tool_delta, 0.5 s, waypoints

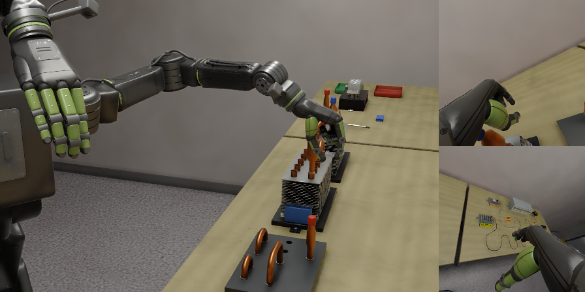R -220 231 745, 0 100 0, 59 0 -81, 96, tips 15 -12 123, 21 106 124, 4 106 125, -13 107 122, -28 104 102. L 251 409 1176, 19 96 -20, -96 23 19, 8, tips 15 -30 124, 16 -63 125, 6 -44 74, -10 -40 66, -21 -40 59. Base. Camera 610, 0 31 95, 100 0 0

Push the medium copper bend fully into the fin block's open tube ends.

R500499500500500500500 L584656596517512490499t500499500i500500500m500500500r500500499l500500500 B500500500
